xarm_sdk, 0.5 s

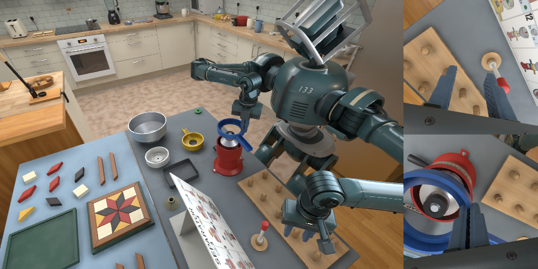R 292 -44 249, 1 0 -100, -65 76 0, 2. L 420 360 203, 1 -1 -100, 71 -71 1, 38. Base. Camera 751 469 779, -35 -69 -64, -88 47 -4
right.set_servo_cartesian([291.7, -44.0, 249.2, -179.8, 0.4, -139.4])
right.set_gripper_position(15)
left.set_servo_cartesian([419.9, 359.9, 202.6, 179.2, -0.2, 45.0])
left.set_gripper_position(291)
base.move(0.0, 0.0, 0.0)

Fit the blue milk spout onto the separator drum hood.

right.set_servo_cartesian([291.7, -45.0, 241.1, -179.9, 0.4, -136.1])
right.set_gripper_position(0)
left.set_servo_cartesian([419.8, 360.1, 202.4, 179.2, -0.2, 45.0])
base.move(-0.1, 0.0, 0.0)
